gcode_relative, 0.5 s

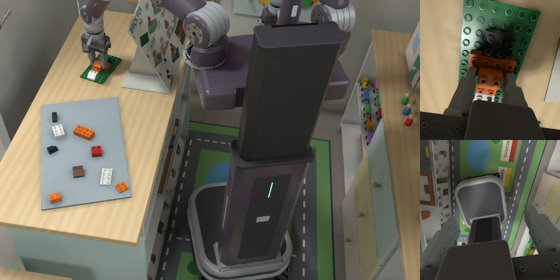R 329 -119 958, 0 0 -100, 0 -100 0, 94. L 429 517 822, 0 0 -100, -52 -85 0, 39. Base. Camera -1070 444 2065, 64 -17 -75, -18 -98 6

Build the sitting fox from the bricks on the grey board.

T2 G91 G1 X-5.2 Y2.4 Z24.0 A-0.1 B0.1 C0.5 S39.3
